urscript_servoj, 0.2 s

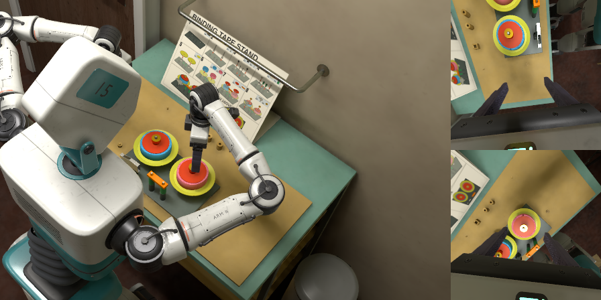R joints 97 25 -81 101 -82 101 132, 422 -74 212, 0 0 -100, -82 -58 0, 100. L joints 109 59 -93 119 -75 96 -28, 381 246 212, 0 0 -100, -100 -2 0, 100. Torso joints 330. Base. Camera -330 -642 1574, 49 31 -82, 65 -75 11
servoj([1.6865, 0.4435, -1.4062, 1.7692, -1.4286, 1.7586, 2.3033]) # right
rq_move(55) # right
servoj([1.9036, 1.0269, -1.6313, 2.0781, -1.3130, 1.6840, -0.4889]) # left
rq_move(57) # left
set_torso([0.330])
set_base([0.000, 0.000, 0.0000])

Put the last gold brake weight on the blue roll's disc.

halt
